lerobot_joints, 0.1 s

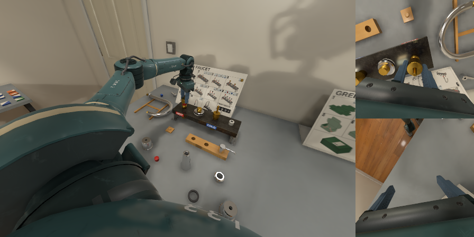R joints 138 55 -112 95 -62 106 -117, 418 -308 394, 0 1 -100, 42 91 1, 110. L joints 94 54 -101 53 -84 85 163, 545 497 151, 0 0 -100, 27 96 0, 35. Torso joints 455. Base. Head 47 40. Camera 87 62 532, 52 56 -64, 73 -68 0
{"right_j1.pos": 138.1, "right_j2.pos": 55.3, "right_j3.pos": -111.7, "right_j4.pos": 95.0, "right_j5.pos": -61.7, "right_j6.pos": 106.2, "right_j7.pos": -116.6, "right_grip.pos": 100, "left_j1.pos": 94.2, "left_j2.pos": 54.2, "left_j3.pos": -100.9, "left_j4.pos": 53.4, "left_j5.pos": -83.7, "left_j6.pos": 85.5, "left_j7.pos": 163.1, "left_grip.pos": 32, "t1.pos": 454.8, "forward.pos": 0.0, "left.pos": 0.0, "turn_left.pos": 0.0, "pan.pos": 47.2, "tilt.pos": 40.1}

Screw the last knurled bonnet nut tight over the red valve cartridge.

{"right_j1.pos": 138.1, "right_j2.pos": 55.4, "right_j3.pos": -111.7, "right_j4.pos": 95.0, "right_j5.pos": -61.8, "right_j6.pos": 106.2, "right_j7.pos": -116.6, "right_grip.pos": 100, "left_j1.pos": 92.1, "left_j2.pos": 54.2, "left_j3.pos": -100.9, "left_j4.pos": 53.3, "left_j5.pos": -83.7, "left_j6.pos": 83.3, "left_j7.pos": 163.1, "left_grip.pos": 25, "t1.pos": 454.9, "forward.pos": -0.2, "left.pos": 0.1, "turn_left.pos": 0.0, "pan.pos": 47.0, "tilt.pos": 40.1}
